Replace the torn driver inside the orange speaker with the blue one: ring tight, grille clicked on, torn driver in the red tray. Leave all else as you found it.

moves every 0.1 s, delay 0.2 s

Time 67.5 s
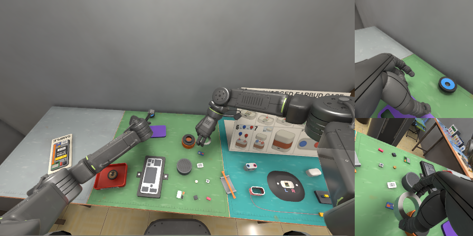C551 R530636332501600500431500427045t511508604i520566605m505567605r492536547l482535543e590564300 L458646371524578558592500462038t512496604i512426605m505464562r492466555l482467550e420610279

L505500514
hold
L500499501
hold
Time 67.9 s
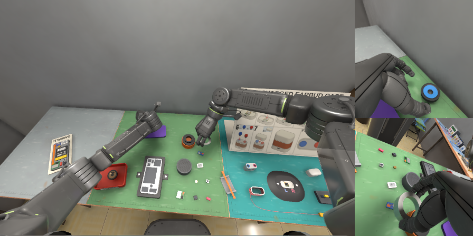C551 R530636332500600500431500427045t511508604i520566605m505567605r492536547l482535543e590564300 L461646378520577561595500468038t512496604i512426605m505464562r492466555l482467550e428609284

hold
L501506504
L502512510
L503516513
L503517514
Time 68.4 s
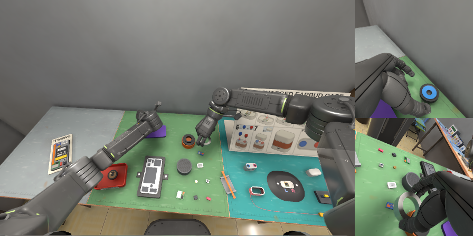C551 R530636332500600500431500427045t511508604i520566605m505567605r492536547l482535543e590564301 L461648379520577561595500468038t512496604i512426605m505464562r492466555l482467550e430609285

L503515512500500499500
L502512510t500497500i500502500
L502508506t500492500i500508500
L501504503t500488500i500512500
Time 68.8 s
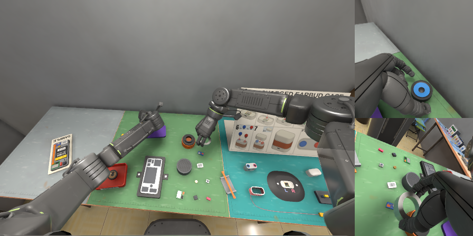C551 R530636332500600500431500427045t511508604i520566605m505567605r492536547l482535543e590564300 L462653383520577561595500468038t512496604i512426605m505464562r492466555l482467550e433608287

Lt500489500i500512500
L500500500t500490500
Ri498491499m501492498 Lt500502500i500501500
Lt501497499i501507499m500500499r500500499l500500499
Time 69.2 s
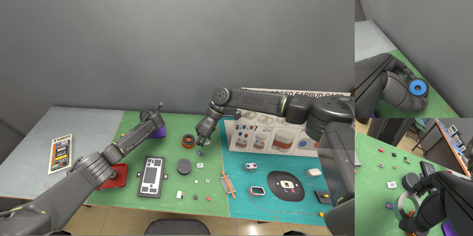C551 R530636332500600500431500427045t511508604i520566605m505567605r492536547l482535543e590564300 L463655385521576561595500469023t512485605i512436606m505464562r492466555l482467550e436608288

Lt501491498i502513497m500500497r500500497l500500498
Lt501486498i502515497l501500498
Lt501486498m500500497l501499498
Lt501484497i501515497m500500497r500500498l501499498
L500496498r500500498
L500490498m500500497r500500498l500500498
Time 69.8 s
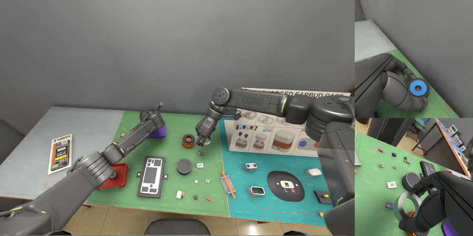C551 R530636332500600500431500427046t511508604i519566605m506567605r492536547l482535543e590564300 L463655385521576561595500468022t513486604i513439605m505464559r492466553l483467548e436608288

L502482497r500500498l500500498
L505475494
L513471487500503500500m500500498r500500498l500500498e491499499
L524469478500508500500e487502495
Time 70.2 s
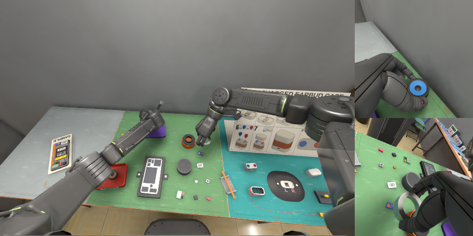C551 R530636332500600500431500427046t511508604i519566605m506567605r492536547l482535543e590564300 L463650384521576561595500468022t513485604i512438605m505464556r492466550l482466545e435608287

L533474470500514500500e485504491
L538483465500519500500t500485497m500499498r499499499l500499499e485507487
Rt502517499i499492499 L539492464500522500500e485507486
L539497464500524500500e485506487
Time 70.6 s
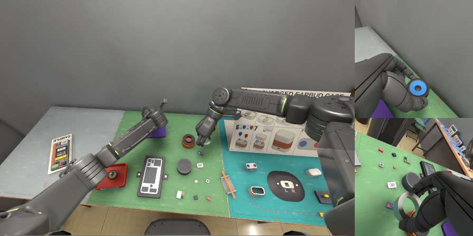C551 R530636332500600500431500427046t511508604i519566605m506567605r492536547l482535543e590564300 L472642376527577558591500458022t513485604i512438605m505463554r492466548l482466544e430609285

L539499465500525500500
L539500465500526500500r500499499
L539500465500526500500
L539500465500526500500
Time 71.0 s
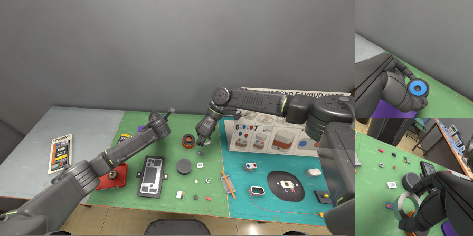C551 R530636332500600500431500427046t512508605i519566605m506567605r492536547l482535543e590564300 L485641365541577549576500435022t512485604i512438605m505462553r491465548l482465543e426610281

L539500465500526499500e491499496
L539499466500525499500
L539500466500525499500
L539500466500525500500
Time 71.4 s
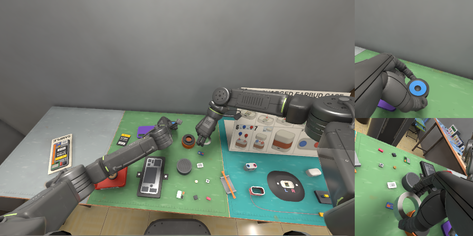C551 R530636332500600500431500427046t512508605i519566605m506567605r492536547l482535543e590564301 L496641355552577538558500419022t512485604i512438605m505462553r491464547l482465543e423611279

L536500468500523500500
L531499473500519500500
L522499481500514499500
L512499489e500497505
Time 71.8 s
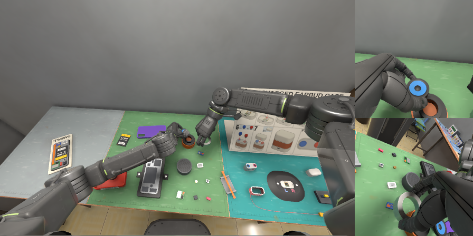C551 R530636332500600500431500427046t512508605i519566605m506567605r492536547l482535543e590564301 L510642344561577521533500406022t512485604i512438605m505462553r491464547l482465543e423611279

hold
hold
hold
L500499499
